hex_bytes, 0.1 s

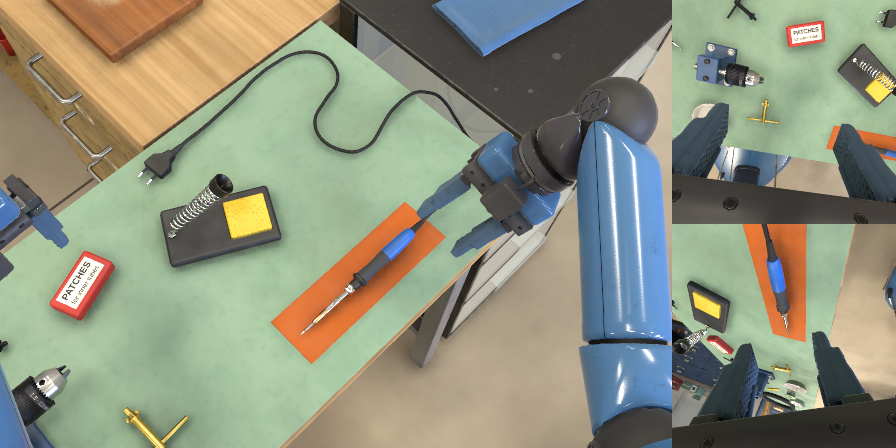R 129 733 369, -62 77 -13, 67 43 -60, 50. L -281 556 235, -4 99 11, 68 -5 73, 94. Camera 867, 0 89 45, 100 0 0

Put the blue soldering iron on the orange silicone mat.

done
